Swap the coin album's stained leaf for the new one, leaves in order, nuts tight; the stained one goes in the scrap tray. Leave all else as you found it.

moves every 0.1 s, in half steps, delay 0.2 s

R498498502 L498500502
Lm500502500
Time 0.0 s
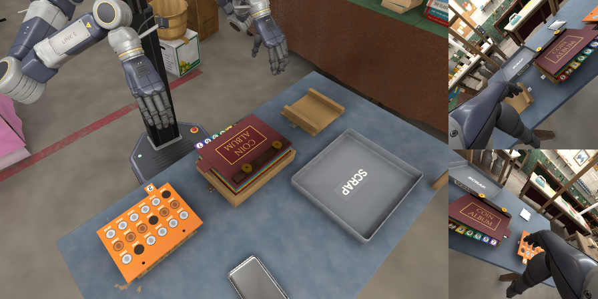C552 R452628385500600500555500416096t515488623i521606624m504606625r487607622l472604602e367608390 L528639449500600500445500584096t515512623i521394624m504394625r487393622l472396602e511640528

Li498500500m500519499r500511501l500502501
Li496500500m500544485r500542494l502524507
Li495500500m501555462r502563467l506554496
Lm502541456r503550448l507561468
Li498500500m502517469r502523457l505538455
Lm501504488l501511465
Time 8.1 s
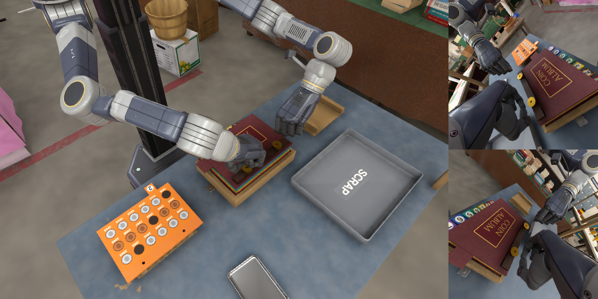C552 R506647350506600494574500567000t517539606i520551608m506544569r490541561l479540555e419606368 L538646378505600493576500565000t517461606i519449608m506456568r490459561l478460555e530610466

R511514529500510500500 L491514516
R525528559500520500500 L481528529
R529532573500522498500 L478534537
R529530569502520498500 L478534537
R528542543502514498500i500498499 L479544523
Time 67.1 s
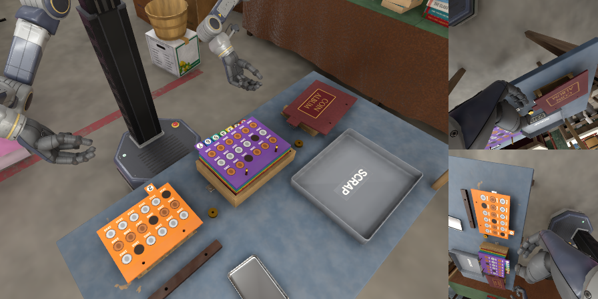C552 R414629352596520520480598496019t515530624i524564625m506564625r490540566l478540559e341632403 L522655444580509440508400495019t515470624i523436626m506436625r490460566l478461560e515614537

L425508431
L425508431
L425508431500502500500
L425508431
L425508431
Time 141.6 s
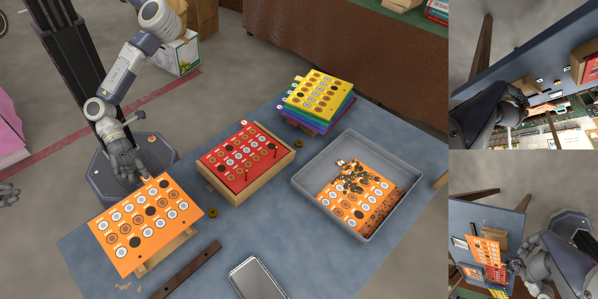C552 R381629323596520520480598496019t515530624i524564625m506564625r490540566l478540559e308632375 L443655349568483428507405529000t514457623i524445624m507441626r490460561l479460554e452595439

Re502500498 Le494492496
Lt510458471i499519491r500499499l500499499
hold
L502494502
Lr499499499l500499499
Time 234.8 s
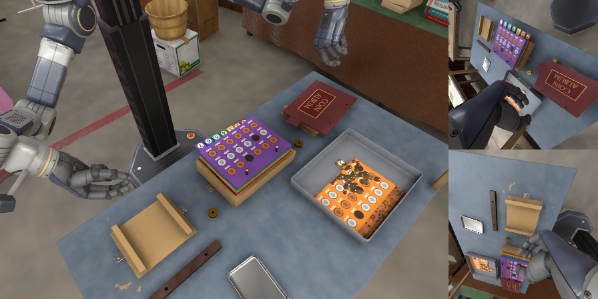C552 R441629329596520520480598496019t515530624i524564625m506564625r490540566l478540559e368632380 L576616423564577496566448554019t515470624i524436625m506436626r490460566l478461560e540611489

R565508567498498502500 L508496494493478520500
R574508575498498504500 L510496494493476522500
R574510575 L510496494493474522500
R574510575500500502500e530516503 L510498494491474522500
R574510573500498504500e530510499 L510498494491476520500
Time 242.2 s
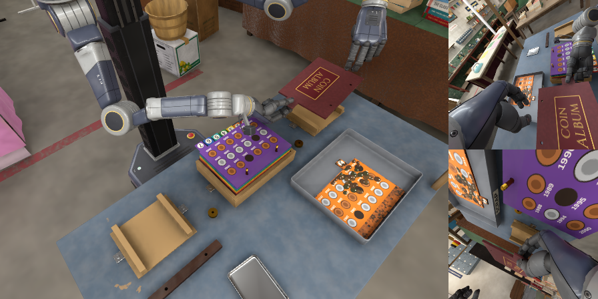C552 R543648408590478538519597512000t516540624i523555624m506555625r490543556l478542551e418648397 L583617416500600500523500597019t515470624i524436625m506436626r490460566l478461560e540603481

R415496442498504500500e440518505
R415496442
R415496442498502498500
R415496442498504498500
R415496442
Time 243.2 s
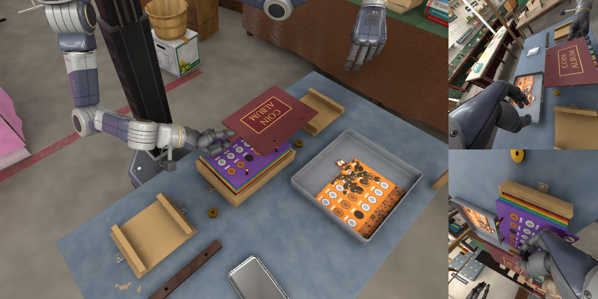C552 R497647375593481532518598506000t516540624i523555624m506555625r490543556l478542551e389658404 L582617416500600500523500597019t515470624i524436625m506436626r490460566l478461560e540603481

R440518455
R458524468
R479520485500500498500
R492512496
hold
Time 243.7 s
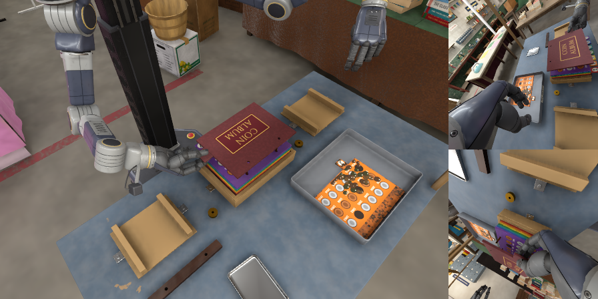C552 R481651363593481531518598505000t516540624i523555624m506555625r490543556l478542551e383658406 L582617416500600500523500597019t515470624i524436625m506436626r490460566l478461560e540603481

hold
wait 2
R500498502
R502498502
Rt505544470
hold
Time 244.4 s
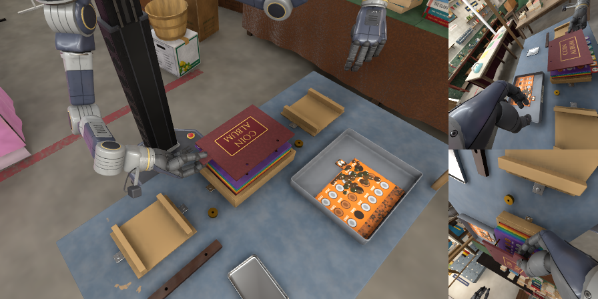C552 R481653362593481531518598505000t516540624i523555624m506555625r490543556l478542551e383659406 L582617416500600500523500597019t515470624i524436625m506436626r490460566l478461560e540603481

hold
R498506504502502500500
R498514504
R498512502
R498506502
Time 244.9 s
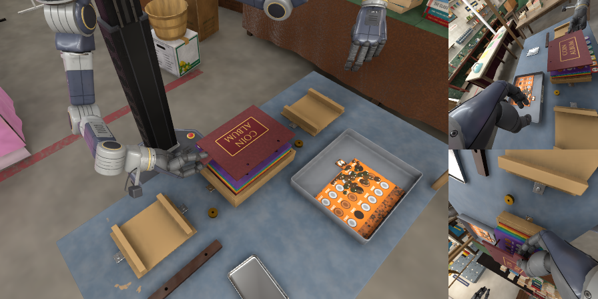C552 R481653363593481530518598505000t515540624i523555624m506555625r490543556l478542551e383659407 L582617416500600500523500597019t515470624i524436625m506436626r490460566l478461560e540603481

R498504502
R498504502
R500504502
R500502502
R498502502500498500500
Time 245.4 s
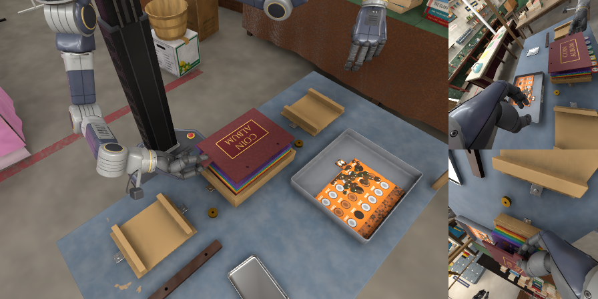C552 R481656363594482530518598505000t515540624i523555624m506555625r490543556l478542551e383659408 L582617416500600500523500597019t515470624i524436625m506436626r490460566l478461560e540603481

R498502500500496500500
R496500500500498500500
R496500502500504500500
R498500504500506500500
R500500504500506500500
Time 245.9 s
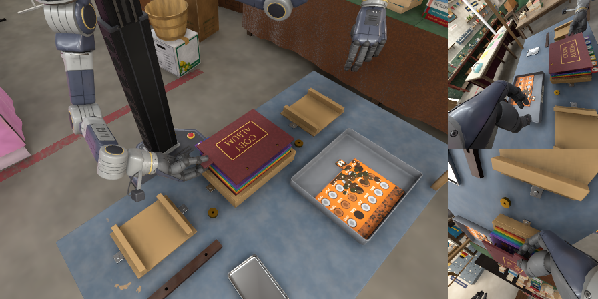C552 R481657363593483532517598505000t515540624i523555624m506555625r490543556l478542551e383659407 L582617416500600500523500597019t515470624i524436625m506436626r490460566l478461560e540603481

R502502502498502502500
R502502500498496504500
R500502500498494504500
R496504500498494502500
R494504502498498502500
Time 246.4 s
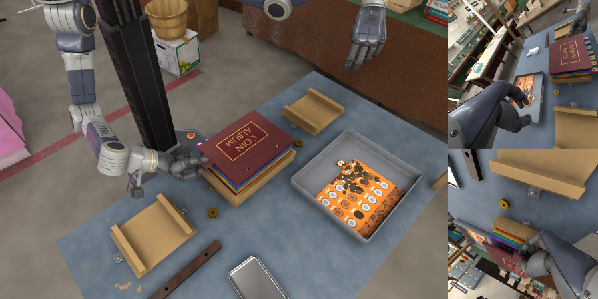C552 R481658363594486530514599503000t515540624i523555624m506555625r490543556l478542551e383659408 L582616416500600500523500597019t515470624i524436625m506436626r490460566l478461560e540603481

R494500502498504504500
R496500502498506502500
R500502502500506502500
R500502502500502500500
R500502502500496500500
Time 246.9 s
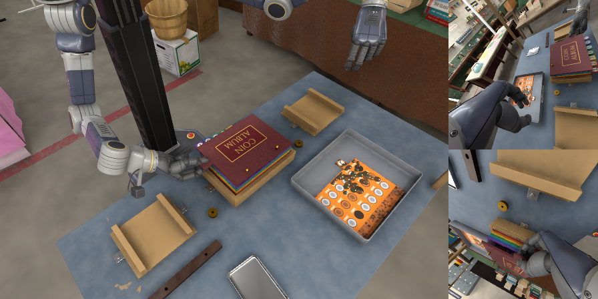C552 R481659363595490530511599501000t515540624i523555624m506555625r490543556l478542551e383659408 L582617416500600500523500597019t515470624i524436625m506436626r490460566l478461560e540603481

hold
hold
hold
R498500500500500504500
R498502500498500506500
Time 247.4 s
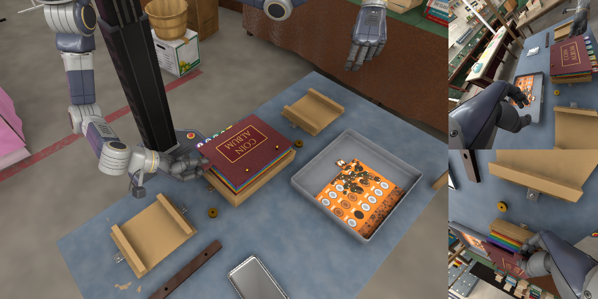C552 R481660363595491530509600501000t515540624i523555624m506555625r490543556l478542551e383659407 L582617416500600500523500597019t515470624i524436625m506436626r490460566l478461560e540603481

R500502500498500508500
R500502500500500508500
R498500502500500504500
R498500502
Re496496492
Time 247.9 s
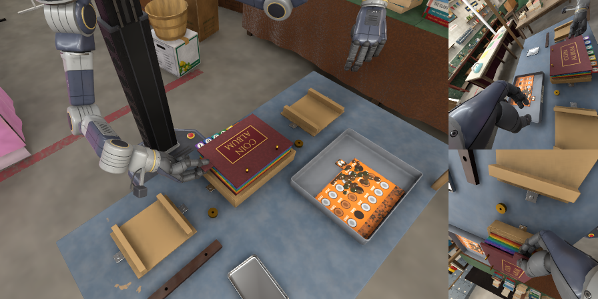C552 R481661362595496530504600501000t515541624i523555624m506555625r490543556l478542551e383658405 L582617416500600500523500597019t515470624i524436625m506436626r490460566l478461560e540603481

hold
R498498502500500500500
hold
Lt500505501i499494502m500504497
Lt500517502i498480503m499515485
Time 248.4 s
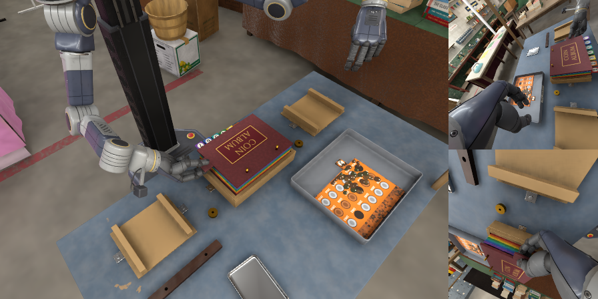C552 R481661363595497530503600500000t515541624i523555625m506555625r490543556l478542551e382658405 L582617416500600500523500597019t515470624i524436625m506436626r490460566l478461560e540603481

Lt500531501i496468501m499518469
Lt501535498i493467496m499515459
Lt501526496i494478495m501505467
Li496490497m501500483
Lm501500493
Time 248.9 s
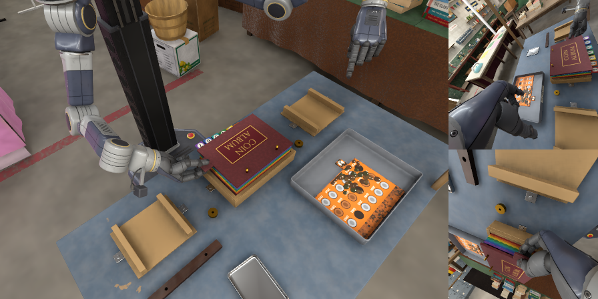C552 R481661363595497530503600500000t515541624i523555625m506555625r490543556l478542551e382658405 L582617416500600500523500597060t515504625i518401626m505457586r490460566l478461560e540603481

Li499498499
Rt503538477i497483492m498478487 Lt499494501i499506501
R500500502500500502500t500518493i499493497m499490496 L490512496t500484502i500515502
R500498500498500504500t500499500i499501500m500501500 L477532487t500484498i500516497
R500498500496500508500t499499500i497502500m500502500 L465556476t500487494i500513493
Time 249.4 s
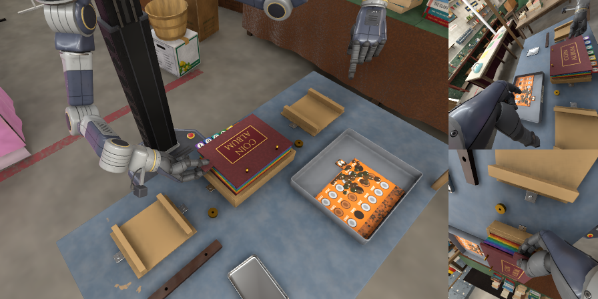C552 R481661363595497530503600500000t516540624i527554624m507555625r490543556l478542551e382658405 L582617416500600500523500597066t515509624i515399625m506457575r490460566l478461560e540603481

R500498502496500510500t500498500i500503500m500503500 L454576468t500489487i500512483
R500498502498500510500t500497500i500504500m500504500 L448586464t501490485i501511486
R498498502497500512500t500492500i499508500m500509500r500498503l500499503 L446588464t501489489i501509491
R488498501496500510500i499506501m500509500r500497504 L446588464t500493496i501504499m500500499l500500499
R478496495498500506500m500506500r500498506l501498506 L446586464t499500499i500502500l501500500
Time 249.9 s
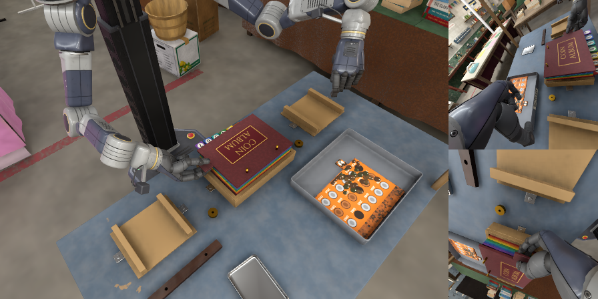C552 R481661362595506530494600498008t515536624i524559625m506559625r490543556l478542551e383656402 L571636407500600500523500597031t516486610i516423609m506457575r490460566l478461560e535619480

R461496488i500500501m500501500l500499504 L457570472t500498499i500502499
R449494482498498500500i500499500m500498500l500500503 L467548480t501489496i502511495m500500498r500500498l500499499
R453488474492492502500m500498500r500500502l500500502 L482526491t501498499i500500499m500500501r500500501l500499500
R466484468484486505500r500500502 Lm500500501r500500501
R482484461478480505500r500500502 Li499494502l500500501
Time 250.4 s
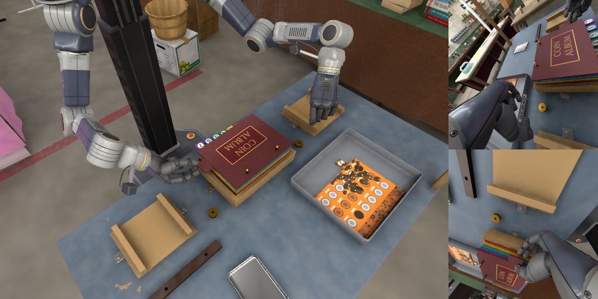C552 R472661359594511531490599495019t515530624i524564626m506565625r490540563l478540557e380656401 L560655399500600500523500597017t516476606i517432605m506457573r490460565l479461559e526633479

R492482458476476507500r500500502l501500501
R496482458474476507500e499454442
R496482458472476507500
R496482458472476507500l500499501 L498498502
R496482460474476507500
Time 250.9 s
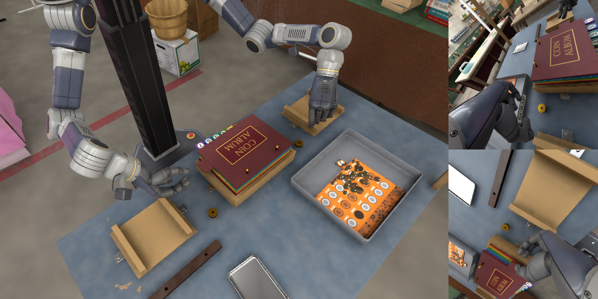C552 R468657348585525546487595472019t515530624i523563625m506564625r490540566l479540559e379647389 L560655399500600500523500597023t517480606i516426607m506457574r490460566l478461560e526633479

R496482460474476507500
R496482460472476507500
R496482460472476507500
R496482460472476507500
R496482460474476507500
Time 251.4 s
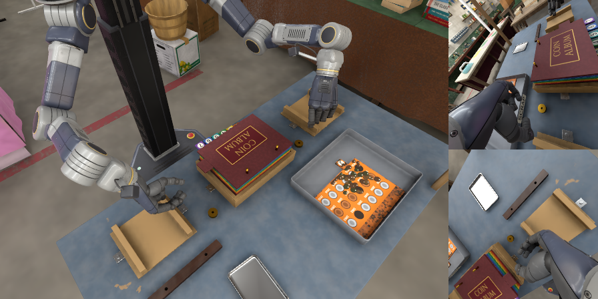C552 R467653337570544556491584446019t515530624i523563625m506564625r490540566l478539560e381635378 L560655399500600500523500597023t517480606i516426607m506457574r490460566l478461560e526633479

R498482462474476507500
R499486470478480505500
R497488480484486503500
R497492488490494502500
hold
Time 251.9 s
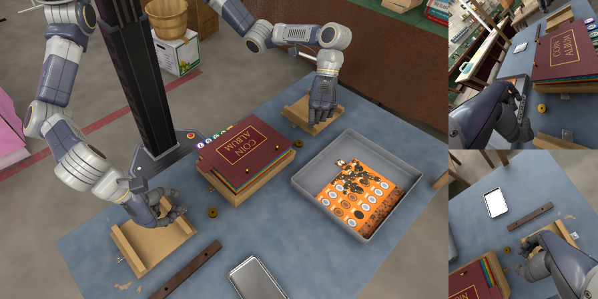C552 R465650327555560558500569428019t515530624i523563625m506564625r490540566l478539560e385625371 L560655399500600500523500597023t517480606i516426607m506457574r490460566l478461560e526633479

hold
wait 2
R498500504
L502500504
R500500504
L500498502
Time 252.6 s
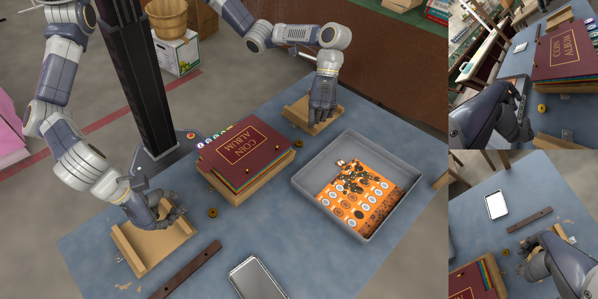C552 R465649325553562557501567426019t515530624i523563625m506564625r490540566l478539560e385624370 L560655399500600500523500597023t517480606i516426607m506457574r490460566l478461560e526633479

hold
hold
R500500496496494500500t500493500i500507500m500507500
R502502490488488503500t500490500i500510500m500510500
R507508482482482505500i500509500
R509512478476478507500
